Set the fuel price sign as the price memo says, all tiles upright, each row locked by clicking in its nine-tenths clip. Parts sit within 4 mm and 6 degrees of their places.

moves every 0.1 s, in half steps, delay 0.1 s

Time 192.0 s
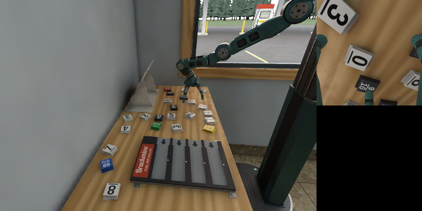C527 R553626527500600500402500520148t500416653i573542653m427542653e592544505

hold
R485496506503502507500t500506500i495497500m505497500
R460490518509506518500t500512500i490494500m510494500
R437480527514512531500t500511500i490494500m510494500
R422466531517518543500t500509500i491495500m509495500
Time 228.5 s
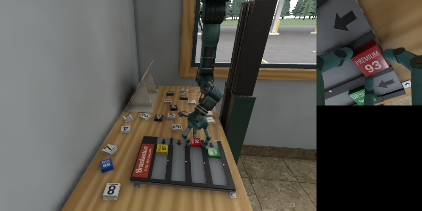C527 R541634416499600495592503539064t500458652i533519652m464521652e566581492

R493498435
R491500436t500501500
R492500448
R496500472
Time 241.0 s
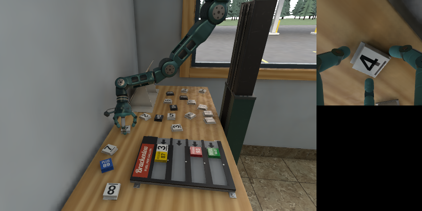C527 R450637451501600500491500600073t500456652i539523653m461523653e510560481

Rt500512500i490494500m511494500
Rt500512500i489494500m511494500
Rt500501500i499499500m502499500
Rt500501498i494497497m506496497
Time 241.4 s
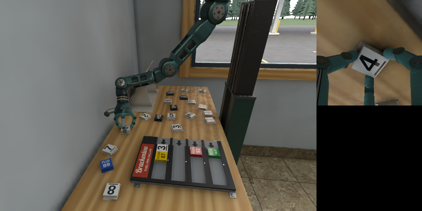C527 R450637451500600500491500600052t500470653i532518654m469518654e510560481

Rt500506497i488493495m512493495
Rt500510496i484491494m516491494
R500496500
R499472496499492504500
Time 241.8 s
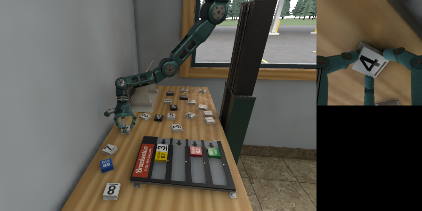C527 R450637451500600500491500600050t500471651i531518652m470518652e510560481

R499446490498480507500t500507498i484491495
R496442472498452513500
R495452456498422520500
R496470445501406523500
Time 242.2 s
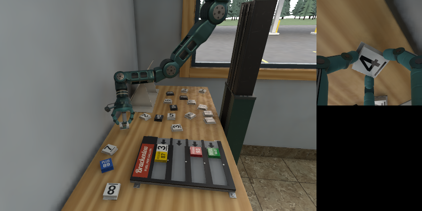C527 R449625445490599496456499590050t500471651i531518652m470518652e511559478

R498486440503404524500
R506492438506404525500
R514492437509404529500
R523490439509404531500
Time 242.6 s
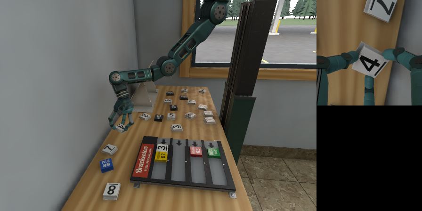C527 R449623433477597489412485546050t500471651i531518652m470518652e508555471

R534492439512406532500
R545494442515408535500
R554494444516408537500
R566494448516410537500
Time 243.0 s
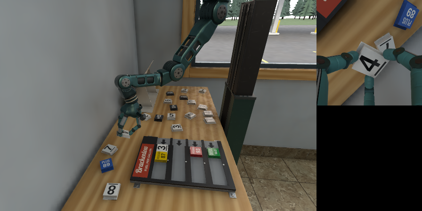C527 R458621418464590475416457468050t500471651i531518652m470518652e520562462

R578496453518412538500
R586498461521414535500
R593498469525416532500i484492494m516492494
R599500476529416527500i484492494m516492494
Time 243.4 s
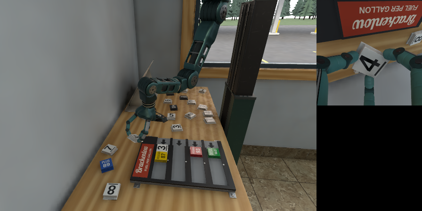C527 R477620409461584463468450419050t500471651i531518652m470518652e539572463

R604502483531418520500i484492494m516492494
R606504492535420512500i484492495m516492495
R607506501538420509500i484492495m516492495
R607508509539420505500i484493495m516492495
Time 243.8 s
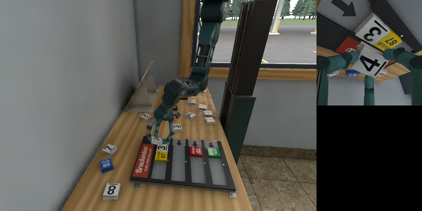C527 R498621407472589465522470407050t500471651i531518652m470517652e550576466

R605510516538420501500i484493495m516492495
R603510523537420497500i484493495m516492495
R603510529534418496500i484493495m516492495
R599510537532416496500i484493495m516492495
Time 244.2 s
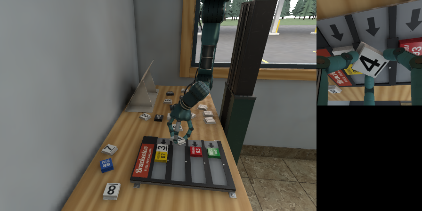C527 R522623411489597480573494432050t500471651i531518652m470518652e559578472

R592510541530418495500i484493495m516492495
R574510536525434494500i484493495m516492495
R550508527517452495500i484493495m516492495
R525504513507474496500i484493495m516492495
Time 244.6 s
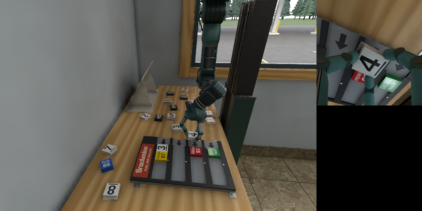C527 R540625420498600497598501481050t500471651i531518652m470518652e565580482

Ri484493495m516493495
Ri484493495m516493495
Ri483493495m517493495
Ri483493495m517493494 B499500500
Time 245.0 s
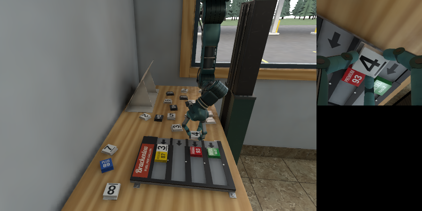C527 R542625421500600499599500488050t500471651i531518652m470518652e565581484

Ri483493495m517493494 B490500500
Ri483493494m517493494 B476500500
Ri483493495m516493495 B464500497
Ri483493495m516493495 B460500495
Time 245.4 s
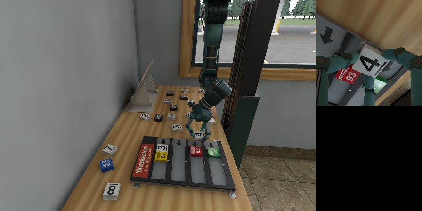C527 R550626420501600499599499489050t500471651i531518652m470517652e574581483

R510498499i483493495m517493495 B466501495
Ri483494495m517493495 B482501496
Ri483494494m517493494
R482502503501500497500i483494494m517493494
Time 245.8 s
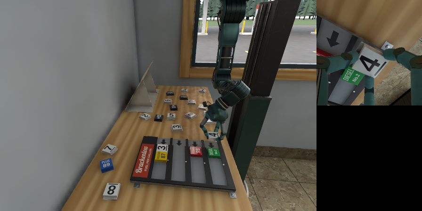C527 R562625419499600499599501487050t500471651i531518652m470517652e584581482

R486502502i483494494m517493494
Ri483494495m517493495
Ri483494495m517493494
Ri483494495m517493494
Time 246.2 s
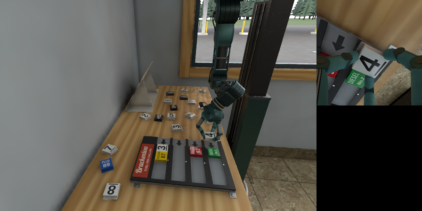C527 R560625419500600500599500488050t500471651i531518652m470517652e583581481

Ri483494495m517493495
Ri483494495m517493495
Ri483494495m517493495
Ri483494495m517493494 B500500500
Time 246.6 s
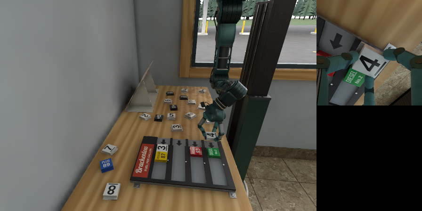C527 R560625419500600500599500488050t500471651i531518652m470518652e583581481

R504508499i483494495m517494494
R504520499i483494495m517494494
R500526500499500498500i483494495m517494494
R496526501i483494495m517494495
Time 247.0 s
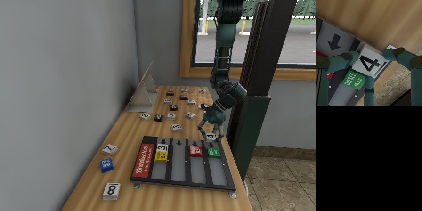C527 R561629418500600499599500488050t500471651i531518652m470517652e583581482

R496518501i483494495m517494495
Ri483494495m517494495
Ri483494495m517494494
R502498499500498500500i483494495m517494494
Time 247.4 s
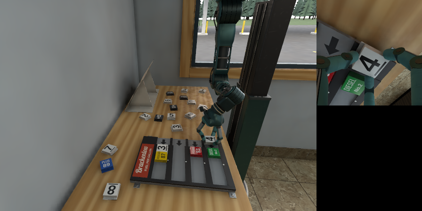C527 R560631419501600499599499488050t500471651i531518652m470517652e583581482

Ri483494495m517494494
Ri483494495m517494494
R500506500i482494495m517494494
R500512500i482494495m517494495
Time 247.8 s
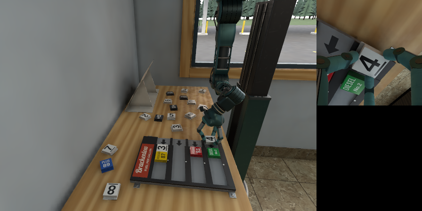C527 R560632419501600499599499489050t500471651i531518652m470517652e583581482

R502512499i482494495m517494495
R504510501i482494494m517494494
R506508500i482494495m518494494
R506506500t500506498i482494495m518494494
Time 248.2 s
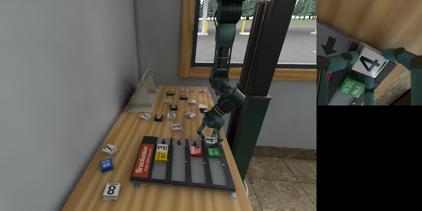C527 R561634418501600499599499489050t500471651i531518652m470517652e583581482

R504502499i482494495m518494494
Ri483495495m517494495
Ri483495495m517494495
Ri483495495m517494495
Ri484495495m515495495
Rt500503499i493498498m507498498
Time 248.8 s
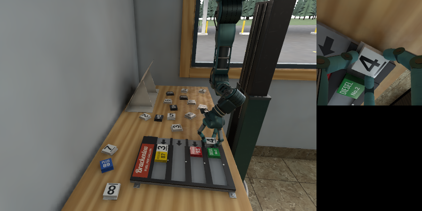C527 R561634419501600499599499488050t500470651i531518652m470518652e583581482

R501500498t500499500i500500501m500500501
R501500496i501500500m499500500
R500500494t500498500i501501500m499501500
R498500494t500498500i501501500m498501500
R496500495t500496500i503502500m497502500
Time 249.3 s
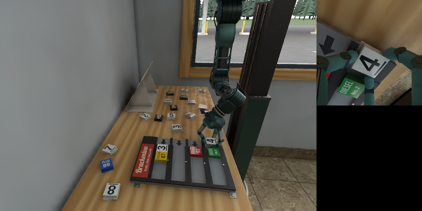C527 R561634418501600499599499489055t500468652i533519652m468519652e583581482

R496496499492502507500t500491501i506503500m494503500
R490492503482502516500m496502500
R489490497475500520500t500494501i502501500
R488490487474500518500t500497500i499499500
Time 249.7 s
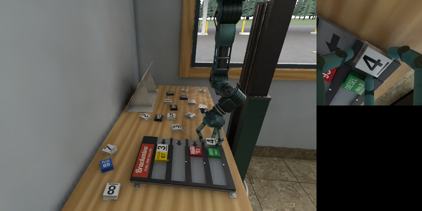C527 R559633417493599491599506488067t500460652i538522652m464521653e584581485

R489492466483500514500
R490498440
R490500428
R492500431
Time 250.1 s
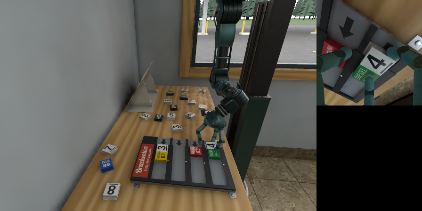C527 R556632406485597481598512487068t500458652i537521653m463521653e584580480

R495500456
hold
R501498502
hold
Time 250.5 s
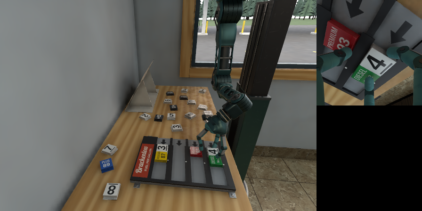C527 R556632400485597481598512487068t500458652i537521653m463521653e583580475

Rt500499500i501500500m499501500
R490484503500502500500t500493500i506503500m494503500
R476462510499506498500t500488500i511506500m489506500
R448460528499512496500t500487500i512507500m488507500
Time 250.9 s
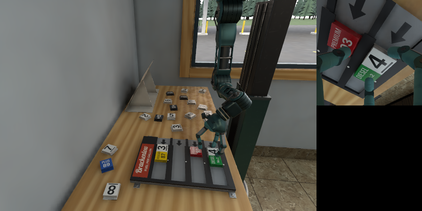C527 R553627401486597481598512485080t500451652i542524653m459524653e583580475

R420470552500520494500
R405484567500524494500
R406496575500524494500
R412502581501526496500
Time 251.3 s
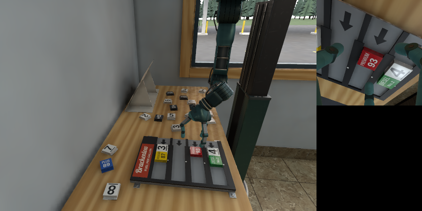C527 R537623412488598482595507471097t500443652i549529653m451529653e581580478

R418502586499528496500
R424502594499528496500
R431502601501526496500
R438504605501526496500
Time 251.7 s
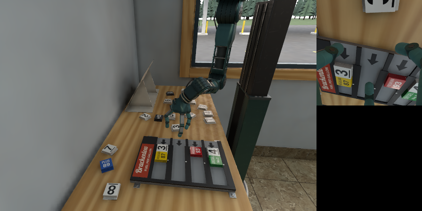C527 R517624435489598484587502450098t500443652i550529653m450529653e581581485

R445504609501528496500
R455502612503530495500
R462504614503530495500
R469504618503528495500
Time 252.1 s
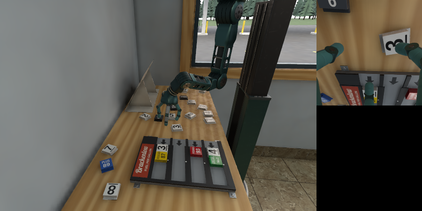C527 R508624456490599486576498435098t500443652i550529653m450529653e581581487

R478502620501528496500
R487502621501530496500
R493504621503530495500
R502504621505530494500
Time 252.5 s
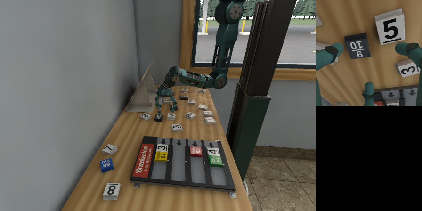C527 R504625486492599487557494418098t500443652i550529653m450529653e582581489

R510504620505530494500
R518502620503530495500
R526502618503530495500
R533500615503530495500
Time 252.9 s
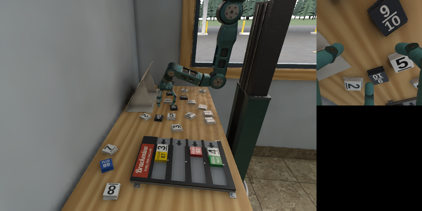C527 R508626513493599490537493407098t500443652i550529653m450529653e581581490

R540500615505530494500
R547500611505530494500
R554500609505530494500
R563502604503530495500
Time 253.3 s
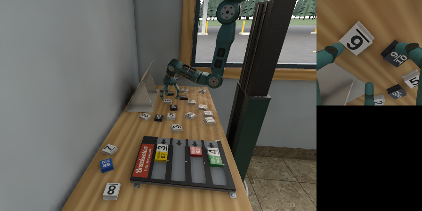C527 R516625534494600492517493402098t500443652i550529653m450529653e580581491

R568502600503530495500
R575500596505528494500
R580500591505528494500
R587502584505528496500
